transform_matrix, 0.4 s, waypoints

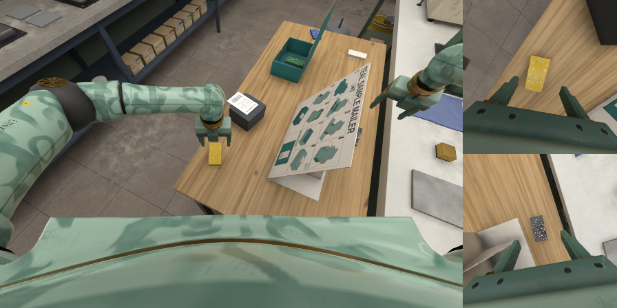R 505 -532 1027, 22 -13 -97, -55 -84 -1, 80. L 433 56 934, 0 0 -100, 1 -100 0, 83. Base. Head 0 62. Camera 96 0 1479, 47 0 -88, 0 -100 0
right matrix: 0.808 -0.548 0.216 0.505 -0.531 -0.837 -0.134 -0.532 0.254 -0.006 -0.967 1.027; gripper: 0.080
left matrix: 1.000 0.006 -0.005 0.433 0.006 -1.000 0.002 0.056 -0.005 -0.002 -1.000 0.934; gripper: 0.083
base: 0.000 0.000 0.000
head: -0.002 1.081

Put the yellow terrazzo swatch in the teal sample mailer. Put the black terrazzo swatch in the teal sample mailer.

right matrix: 0.808 -0.546 0.223 0.516 -0.529 -0.838 -0.135 -0.524 0.261 -0.009 -0.965 0.935
left matrix: 1.000 0.006 -0.004 0.433 0.006 -1.000 0.001 0.057 -0.004 -0.001 -1.000 0.934
head: -0.004 1.080
